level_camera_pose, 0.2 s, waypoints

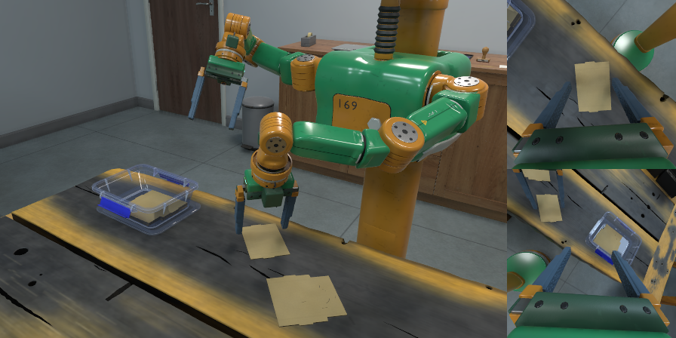R -91 290 892, -24 80 -55, -97 -22 10, 80. L 17 441 697, -8 94 33, 98 1 22, 80. Camera 474, 0 42 91, 100 0 0
R477573473476580445403478510080 L504610424492594533598501522080

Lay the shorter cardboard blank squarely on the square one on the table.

L505613424492594534598500521080
